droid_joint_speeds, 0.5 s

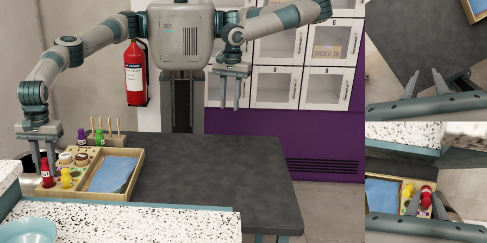R joints 87 26 -98 29 96 -83 8, 812 -409 94, 0 0 -100, -8 -100 0, 32. L joints 112 40 -111 118 -79 77 48, 529 185 199, 1 -1 -100, -43 -91 0, 38. Torso joints 717. Base. Camera 1843 41 731, -91 -2 -41, -2 100 -1

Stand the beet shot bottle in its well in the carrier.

[-0.02, -0.01, 0.01, -0.03, 0.00, 0.01, -0.02, 0.77, 0.00, 0.00, 0.00, 0.00, 0.00, 0.00, 0.00, 0.70, 0.000, 0.000, 0.000, 0.000]
